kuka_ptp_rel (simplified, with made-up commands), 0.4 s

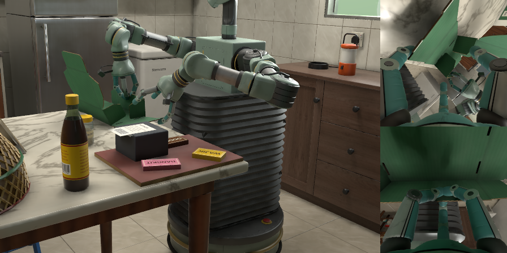R joints 107 14 -98 85 -102 112 -30, 482 -30 73, -14 -1 -99, -46 -89 7, 0, tips 0 -7 142, 6 2 141, -9 4 142. L joints 76 66 -63 115 -95 69 24, 500 208 89, 35 -66 -67, 92 11 37, 110, tips 0 63 147, 55 -32 147, -54 -31 147. Torso joints 140. Base. Camera 1194 1570 453, -51 -81 -27, -85 53 2

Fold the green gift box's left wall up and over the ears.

R: PTP_REL {A1 -1.54, A2 2.25, A3 0.62, A4 9.29, A5 -5.19, A6 -5.41, A7 9.33}
R: GRIP(10.6)
L: PTP_REL {A1 1.44, A2 -1.05, A3 -0.54, A4 0.45, A5 -1.59, A6 1.85, A7 1.60}
L: GRIP(109.9)
L: SET_index({index_x 0.1, index_y 0.8, index_z -1.0})
